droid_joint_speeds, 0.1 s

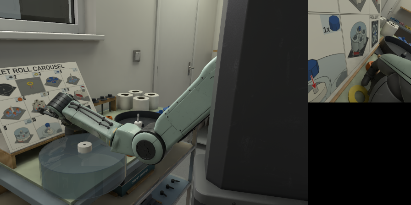R joints -75 32 74 -38 -92 83, 369 597 883, 6 17 -98, 98 -20 3, 31, tips 21 22 131, 21 91 132, 8 53 90, -13 48 80. Torso joints 657. Base. Camera -466 151 1342, 95 14 -27, 16 -99 5

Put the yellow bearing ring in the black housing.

[-0.01, -0.01, 0.03, 0.00, -0.01, 0.00, 0.75, 0.008, 0.032, -0.023, 0.011, -0.029, -0.021, 0.000, 0.000, 0.000, 0.000, 0.000, 0.000, 0.000, 0.000, 0.000, 0.00]
